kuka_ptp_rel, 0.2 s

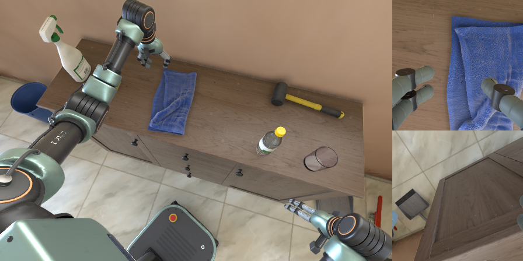R joints 12 8 108 10 -113 -87, 482 -265 71, 12 3 -99, 0 100 3, 126, tips 0 -75 146, 12 74 147, -12 74 147. L joints 36 35 74 28 -106 110, 570 505 146, 10 6 -99, 51 -86 0, 50, tips 0 34 146, 12 -33 147, -12 -33 147. Torso joints 730. Camera 258 18 782, 29 26 -92, 66 -75 -1

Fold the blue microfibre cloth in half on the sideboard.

R: PTP_REL {A1 -0.02, A2 0.01, A3 0.05, A4 0.01, A5 -0.02, A6 0.01}
L: PTP_REL {A1 5.77, A2 -1.18, A3 -7.72, A4 -3.11, A5 2.50, A6 -3.76}
L: GRIP(50.6)
